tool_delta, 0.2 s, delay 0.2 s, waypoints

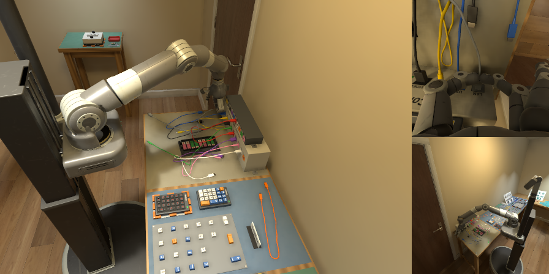R 125 850 1167, 8 100 -2, -26 4 96, 0, tips 0 -14 158, 30 117 163, 0 8 160, -30 116 164. Base. Camera 1716, 4 68 73, 100 -7 0

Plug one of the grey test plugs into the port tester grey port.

R498499496500500500504t500498500i500506495m500505501r500507494 B500500500
